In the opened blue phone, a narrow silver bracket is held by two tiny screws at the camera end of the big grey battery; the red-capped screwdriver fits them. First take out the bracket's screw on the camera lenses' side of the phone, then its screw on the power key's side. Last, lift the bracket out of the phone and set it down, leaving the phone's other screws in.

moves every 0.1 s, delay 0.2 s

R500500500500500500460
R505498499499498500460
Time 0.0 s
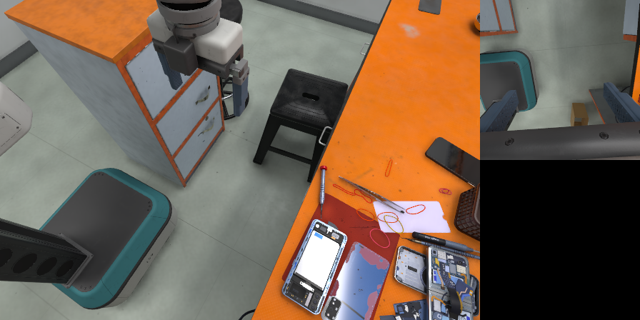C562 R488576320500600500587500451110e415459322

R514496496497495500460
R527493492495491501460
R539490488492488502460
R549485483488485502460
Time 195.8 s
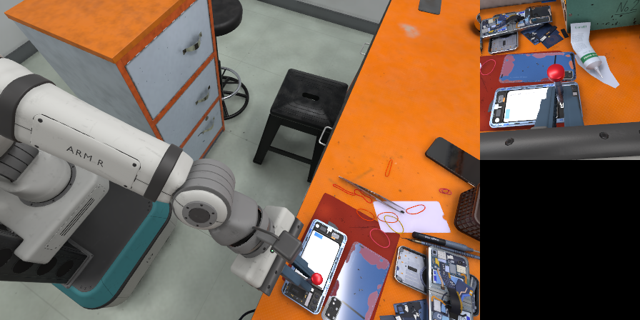C562 R529610252566564460448500414008e407541306

R500502500500490501500
R500503500500490501500
R501503500500490501500
R500503500500490501500
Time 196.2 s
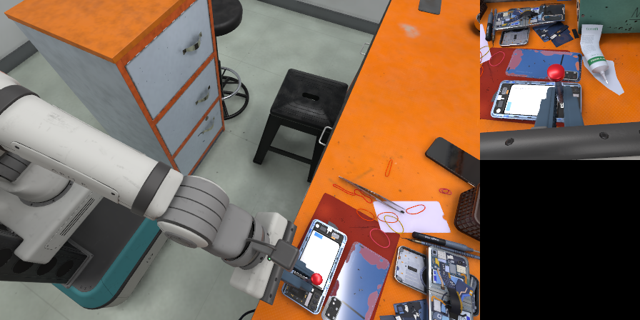C562 R529610252571564471463500407008e406541303

R500503499500490501500
R500503500500489500500
R500503499500489501500
R501503500500488501500
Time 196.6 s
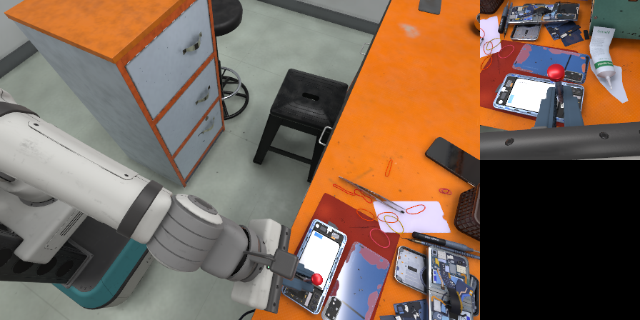C562 R529610252574564481475500403008e405541301

R501503500500486501500
R500503499500485501500
R500503499500483500500
R501503499499481500500
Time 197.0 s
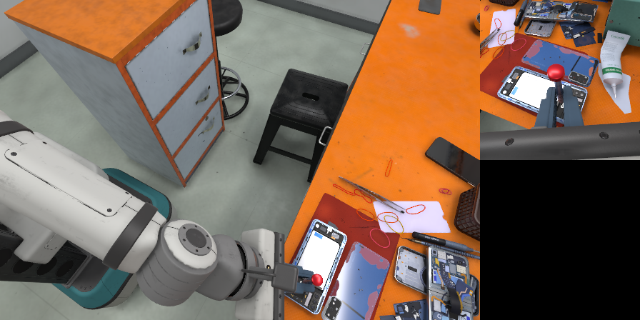C562 R529610252576564495493501400008e406542298

R501503500499480501500
R501503500500480501500
R501503500500480501500
R501503500500481500500
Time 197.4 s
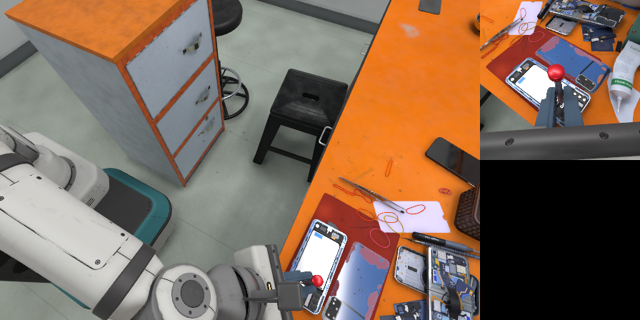C562 R529610252575564515519500402008e408546292

R501503500500482500500
R501503500500483500500
R501503500499484500500
R501503501499485500500
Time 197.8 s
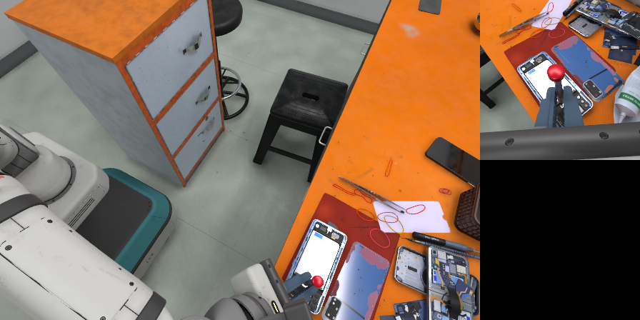C562 R529610252569564535544501410008e413553285

R501503500500485500500
R501503500500485501500
R501503501500486500500
R501503501499488500500
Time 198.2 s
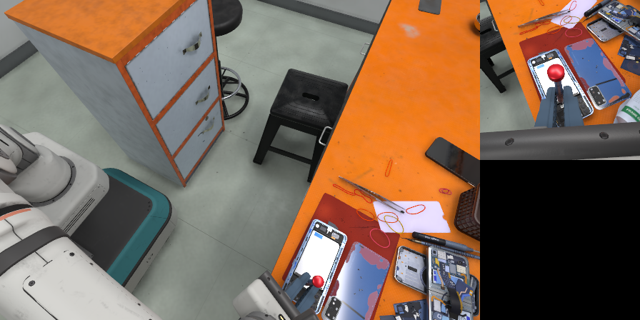C562 R529610252560564549563500422008e418561279

R501503501500492500500
hold
hold
hold
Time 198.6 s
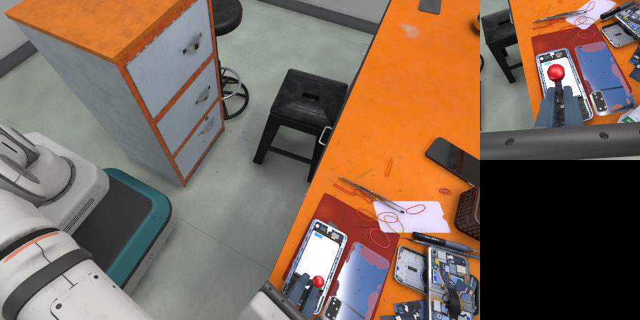C562 R529610252552564556573500432008e423569275

R501500501
R501497501500503500500
R501496501500515500500
R500495501499529500500
R499495501499540500500
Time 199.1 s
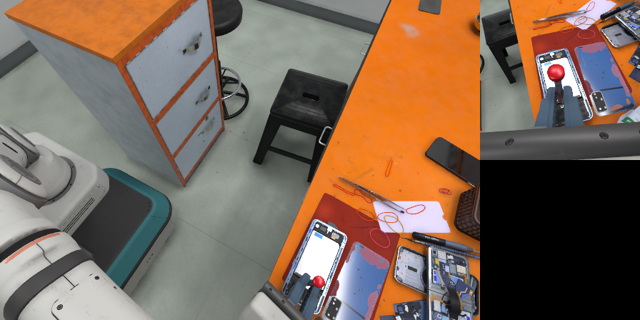C562 R529609252553564556572501431008e423569275

R499497500499545500500
R499498499499541500500
R499499499499535500500
R499500499500531500500
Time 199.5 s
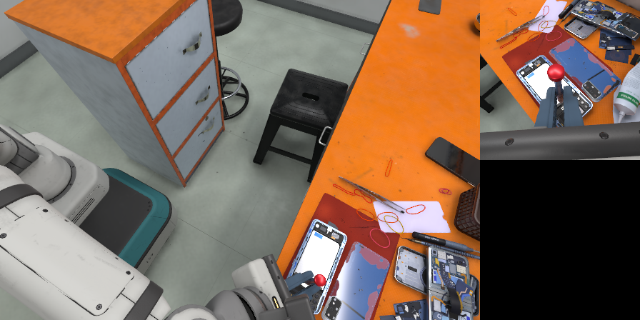C562 R529608253573564523529501404008e410549289

R499499500500528500500
R500498500499523500500
R501499500500519500500
R501499500500517500500
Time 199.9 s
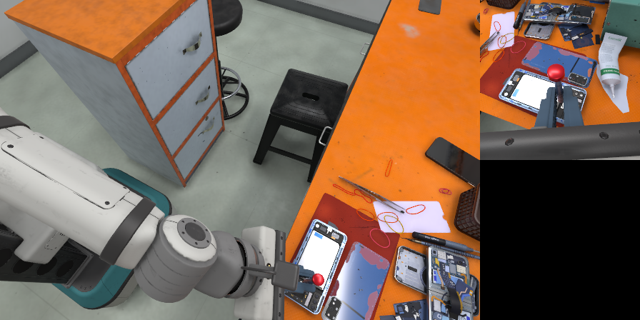C562 R529608252575565484479500402008e405541301

R500500500500517500500
R500500500500517500500
R500500500500518500500
R500500499500521500500
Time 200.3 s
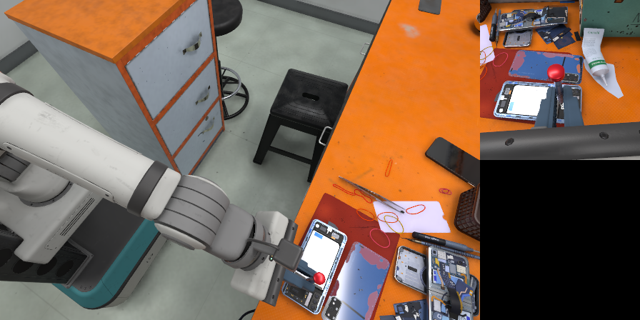C562 R529608253569565469459500409008e406541304

R500500499500526500500
R500500499500529499500
R500500499499532499500
R500501498499539499500
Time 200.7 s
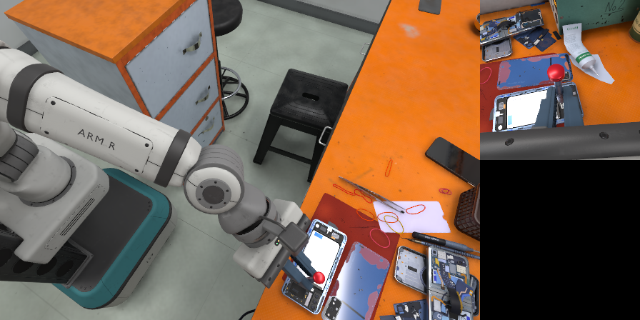C562 R529608252554565447430500429008e412544309

R501502499500544500500
R501504500500543500500
R499503501499538500500
R498503501499524500500
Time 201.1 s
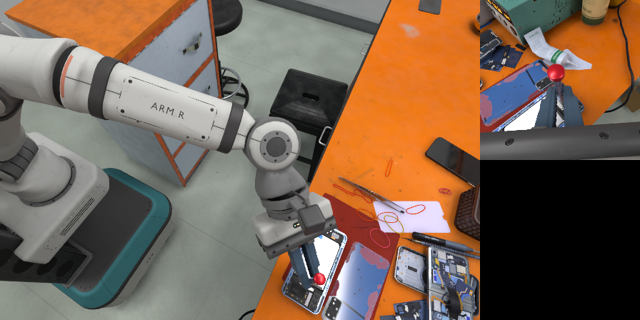C562 R529608252524565427405500469008e425553311

R499502500
hold
hold
R500500500
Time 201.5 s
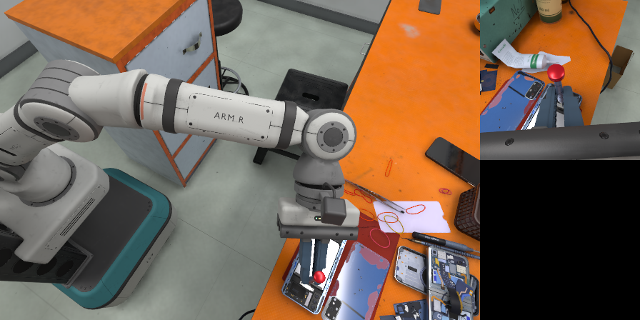C562 R529609253496564423400500505008e438569311

hold
hold
hold
R500503500
R500505500
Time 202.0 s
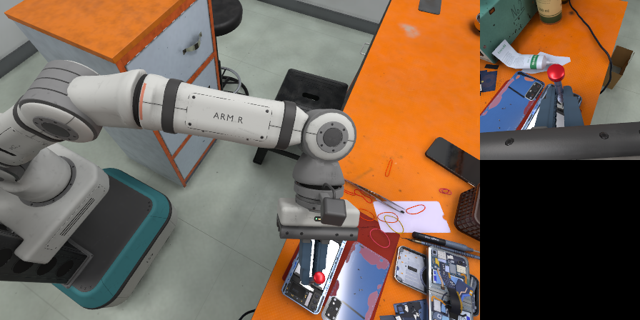C562 R529609253496564423400500505008e438569311

R500504500501495500500
R499503500501490500500
R499503500501487500500
R499503500501486501500
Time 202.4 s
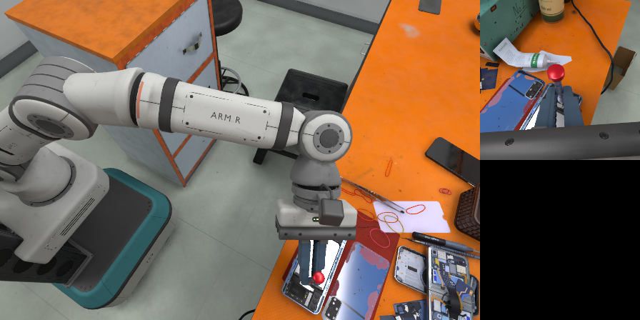C562 R529610253502564423400501498008e435565312

R500503500501486501500
R500503500501485501500
R500503500501484501500
R500503500501484501500
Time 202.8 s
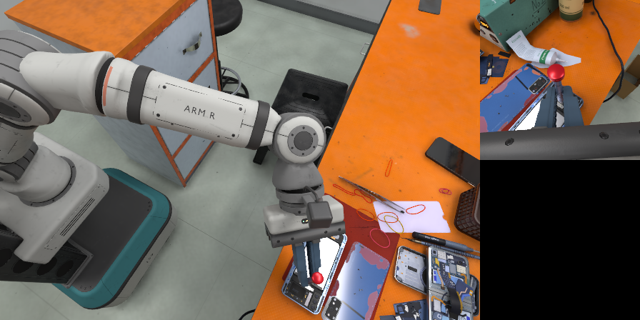C562 R528610253515564425402501481008e430558312

R500503500500483501500
R500503500500482501500
R499502500501481501500
R500502500501480501500
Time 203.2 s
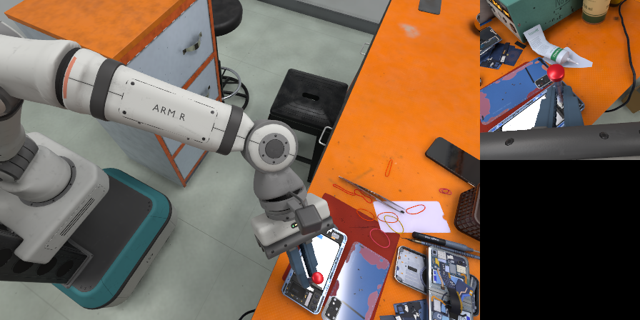C562 R529610252532564430409500458008e422551311

R500502500501480501500
R500502500500480501500
R500502500500482501500
R500503500500483501500
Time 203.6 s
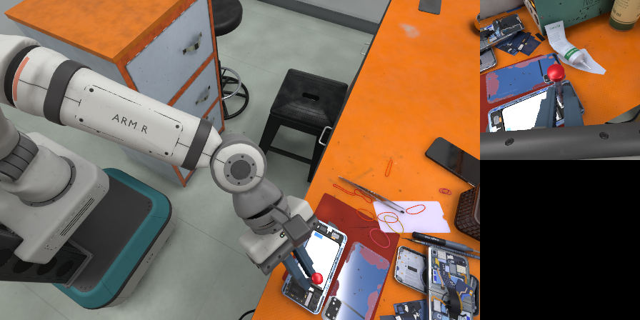C562 R529610252552564444427500432008e412544309

R500503500501485500500
R500503500501487500500
R501502500500489501500
R501502500500489501500
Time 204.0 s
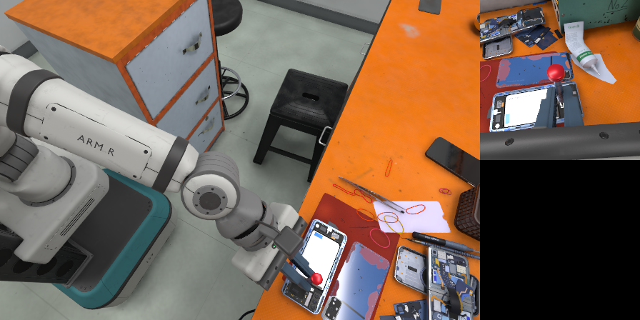C562 R529610252563564455441501419008e409542307

R500502500500489501500
R500502500500490501500
R500503500500490501500
R500503500500490501500
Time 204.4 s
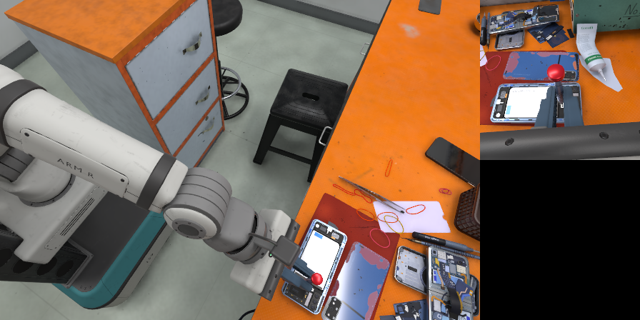C562 R529610252569564467456500410008e406541304

R500503499500490501500
R500503499500490501500
R500503499500490501500
R500503500500490501500
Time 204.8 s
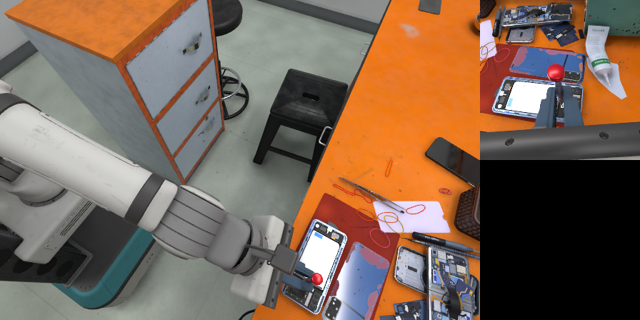C562 R529610252573564477470501405008e405541302

R500503500500489501500
R500503500500488501500
R500503500500486501500
R501503499500485501500
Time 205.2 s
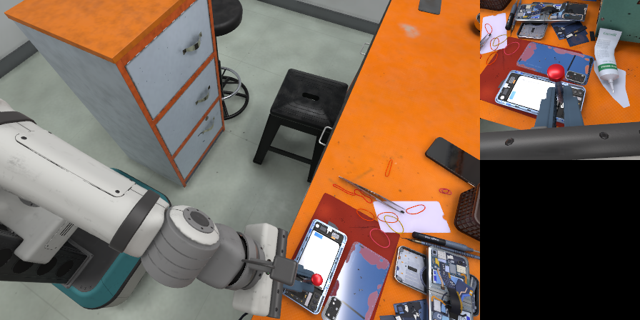C562 R529610252576564487483501402008e405542300

R501503499500483500500
R501503499499481500500
R501503500499480500500
R501503500500480501500
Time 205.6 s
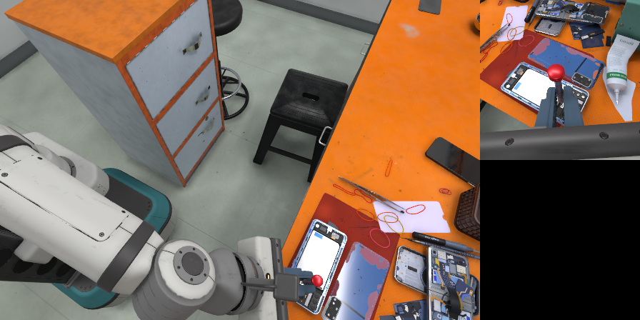C562 R529610252577564504505501400008e406544295

R501503500500480501500
R501503500500481501500
R501503500500482500500
R501503500500483500500
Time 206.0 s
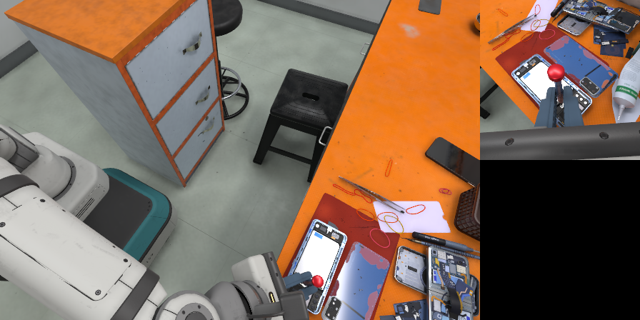C562 R529610252571564528536501407008e412551287

R501503500499484500500
R501503501499484500500
R501503501500485500500
R501503500500486500500
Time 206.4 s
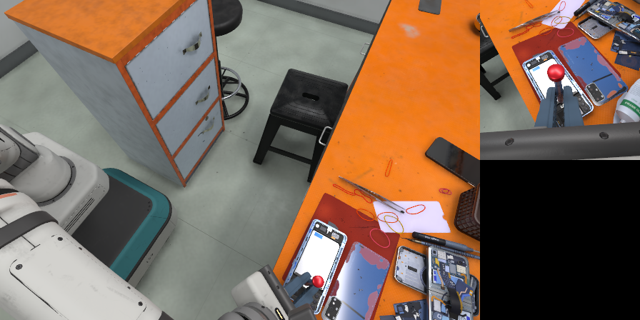C562 R529610252564564542554500416008e415556282

R501503501500487500500
R501503501500488500500
R501503501500492500500
hold
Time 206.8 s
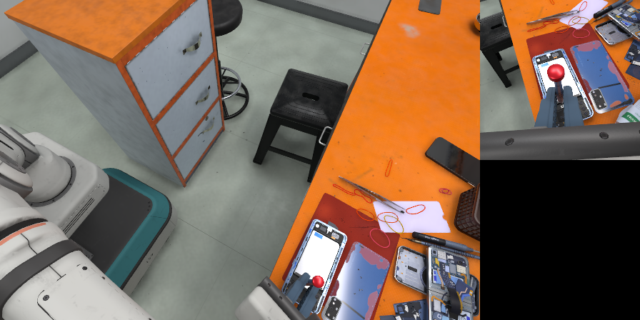C562 R529610252555564554570500428008e421565277

hold
R501500501
R501497501500502500500
R501496501500514500500
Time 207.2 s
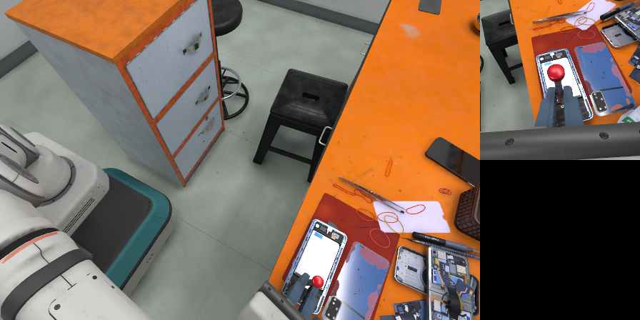C562 R529610252553564556573500432008e423569275

R501495501500529500500
R499495501499540500500
R499497500499545501500
R498498499499542500500
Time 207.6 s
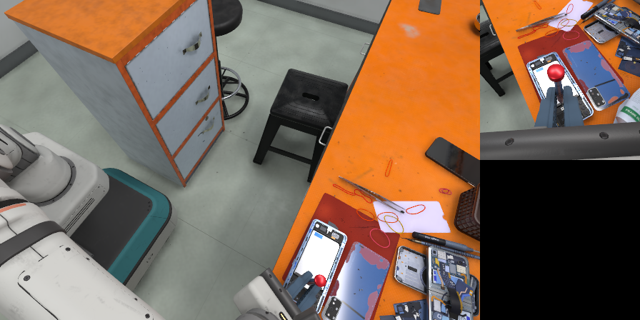C562 R529608253566564540552501414008e417559280

R499499499499535500500
R499500499499531500500
R500499500500528500500
R500498500500523500500
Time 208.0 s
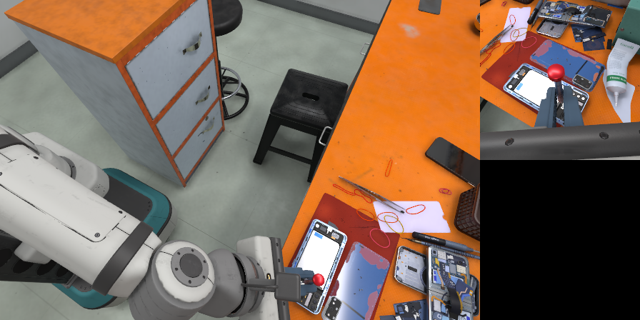C562 R529608252577564499498500400008e406544295

R501499500500519500500
R501499500500517500500
R500499500500517500500
R500500499500517500500
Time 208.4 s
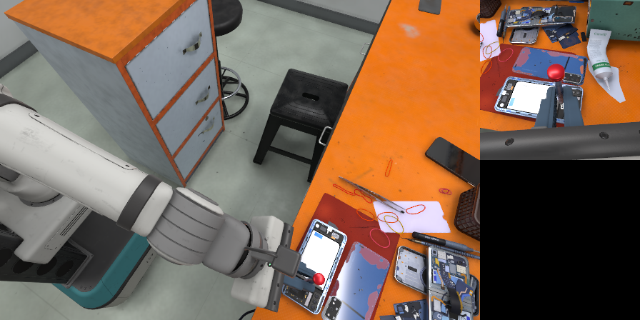C562 R529608253572564475467500406008e405541302

R500500500500517500500
R500501499500520500500
R500500499500525500500
R500500499500529499500
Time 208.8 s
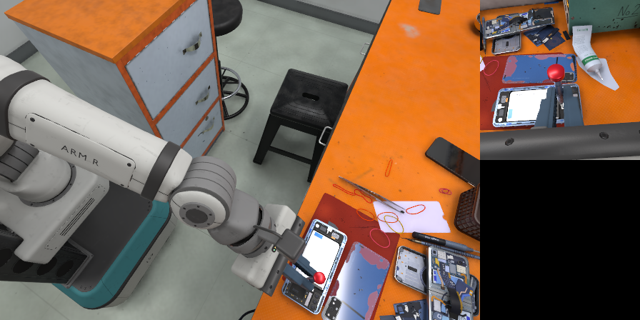C562 R529608253562565456442500419008e408542307

R500500499499532499500
R500501499499538500500
R500502499500544500500
R500503500500543500500
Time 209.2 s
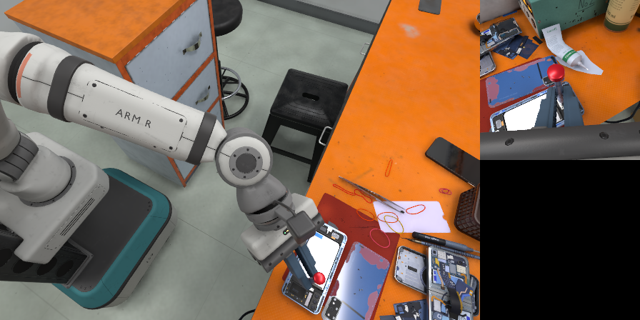C562 R529608252541564435416500446008e415545310

R500503500499538500500
R499503501499525500500
R499502501500511500500
hold
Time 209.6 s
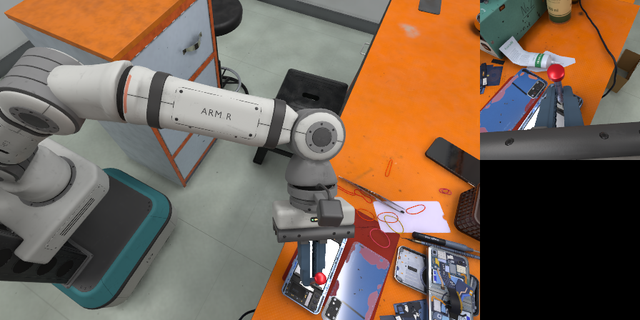C562 R529610253498564423400500503008e438568311

R500500499500500500500
hold
hold
hold
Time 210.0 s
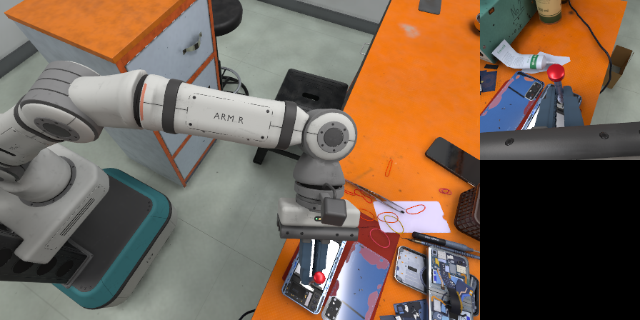C562 R529609253496564423400500505008e439569311

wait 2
R500503500
R500505500500499500500
R499504500500495500500
R499503500501490500500
R499503500501487501500
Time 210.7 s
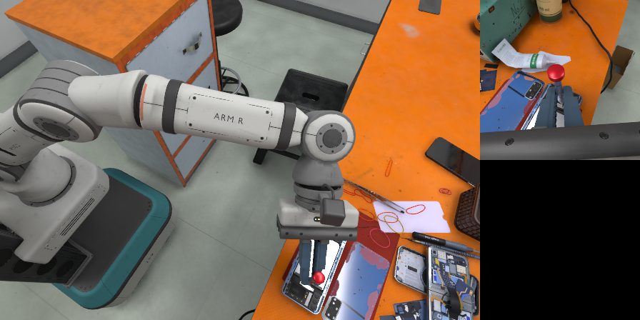C562 R529610253497564423400500504008e438569311

R499503500501486501500
R499503500501486501500
R499503500501485501500
R500503500501484501500
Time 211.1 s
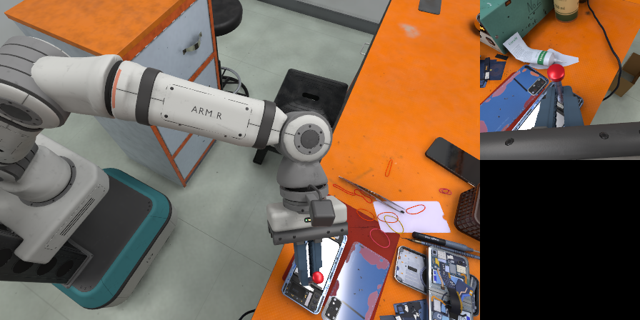C562 R528610253511564424401501486008e432560312

R500503500501484501500
R500503500501483501500
R500503500500482501500
R500503500500481501500
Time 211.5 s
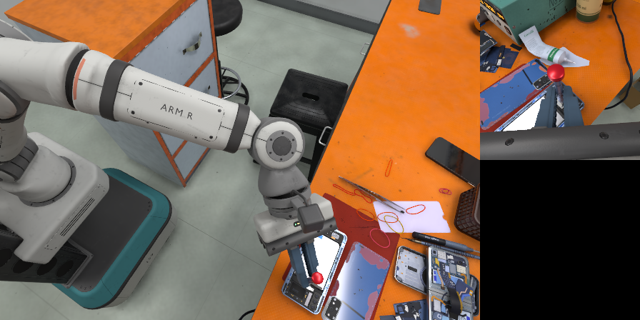C562 R528610252528564428407500464008e424552311

R500503500501480501500
R500502500501480501500
R500502500500480501500
R500503500500482501500
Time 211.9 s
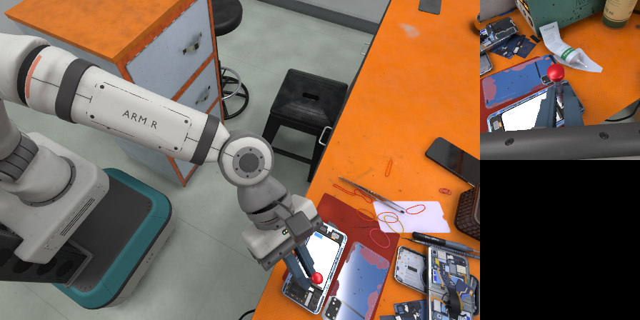C562 R529610252548564440422500437008e414545309

R500503500501483501500
R500503500501485501500
R500503500500487501500
R500503500500489501500
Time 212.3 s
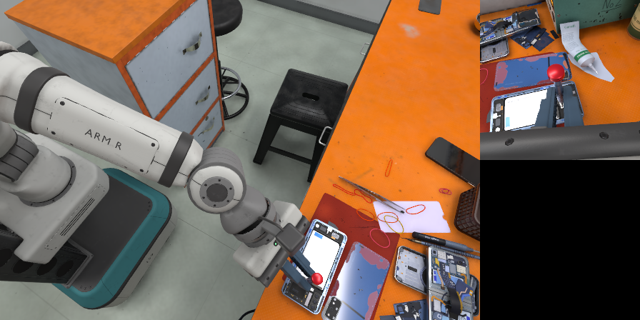C562 R529610252561564454440501420008e409542307

R500503500500489501500
R500502500500490501500
R500502500500490501500
R500503500500490501500
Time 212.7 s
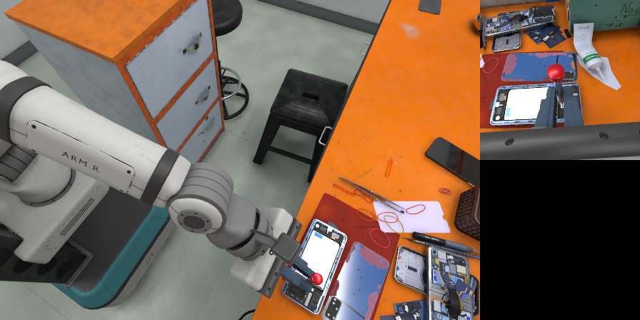C562 R529610252567564463451500413008e407541305

R500503499500490500500
R500503500500490501500
R500503500500490501500
R500503500500490501500
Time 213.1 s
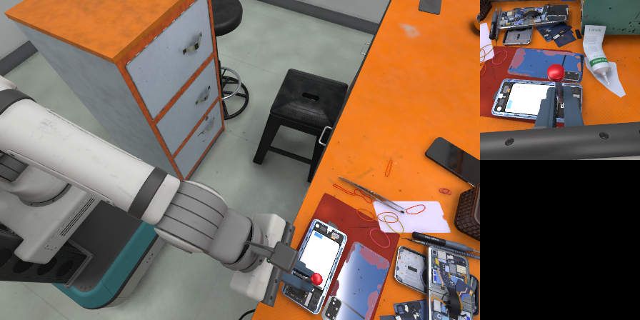C562 R529610252572564473464501407008e406541303

R500503500500489501500
R500503499500488501500
R500503499500488501500
R500503499499487501500
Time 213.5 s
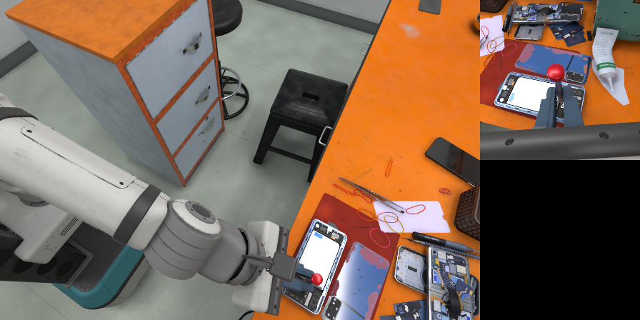C562 R529610253575564484479501402008e405541301

R501503500499485501500
R501503500500483500500
R501503499500481500500
R501503499500480500500
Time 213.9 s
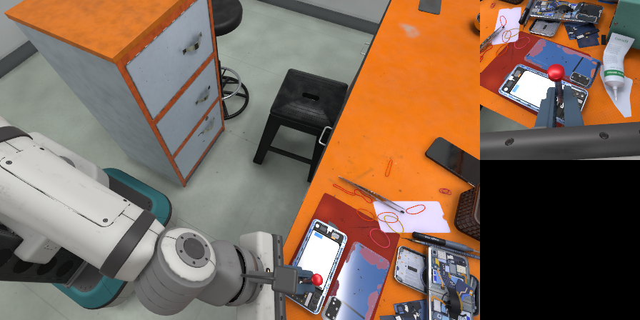C562 R529610252577564501502500400008e406544296

R501503500500480501500
R501503500500480501500
R501503500500481501500
R500503500500482500500
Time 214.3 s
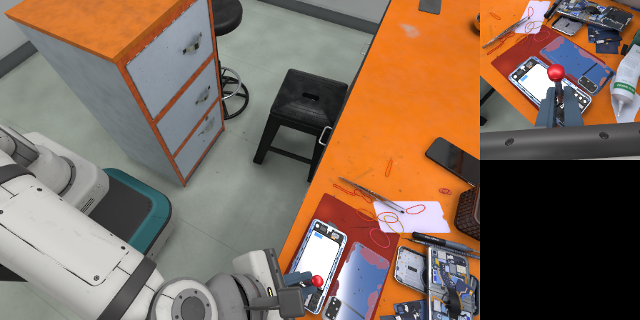C562 R529609252573564523530501404008e410549288

R501503500499483500500
R501503500499484500500
R501503500499484501500
R500503500500485500500
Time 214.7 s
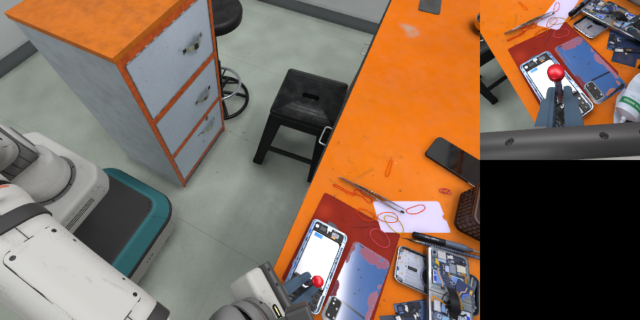C562 R529609252566564540552500415008e415556282

R500503500500486500500
R501503501500487500500
R501503501500488501500
R501503501500492500500
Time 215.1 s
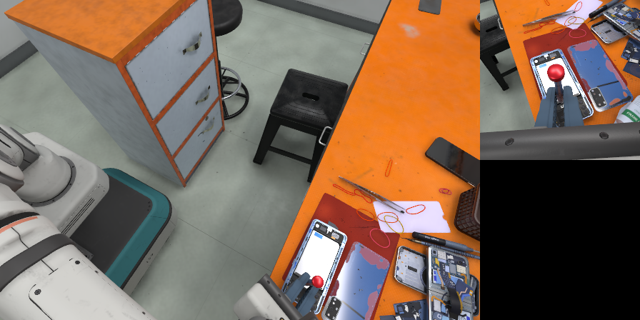C562 R529610252558564551566500425008e419563278

hold
hold
R501500501
R501497501500502500500
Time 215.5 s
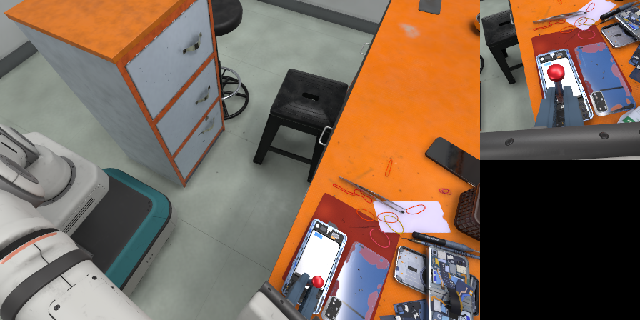C562 R529610252553564556573500432008e423569275

R501495501500514500500
R501495501500529500500
R500496501499540500500
R499498500499545500500
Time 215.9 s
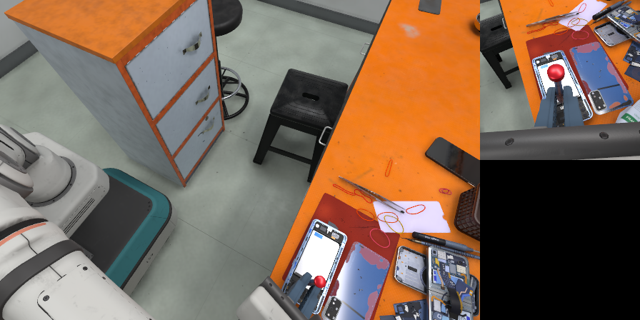C562 R529609253560563549563501423008e421565277

R498498499499542500500
R498498499499535501500
R500500499499531501500
R500499500500528500500
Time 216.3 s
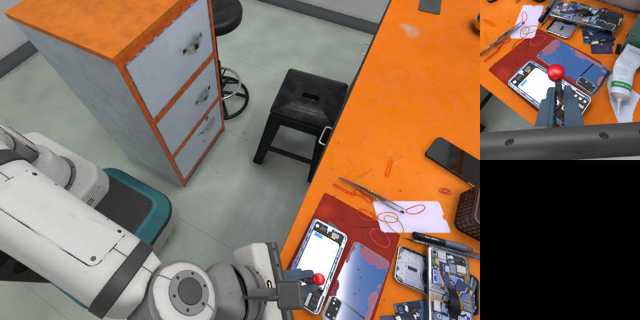C562 R529608253577564507509500400008e408545293

R500498500500523499500
R500499500500519499500
R501500500500517500500
R501500500500516500500
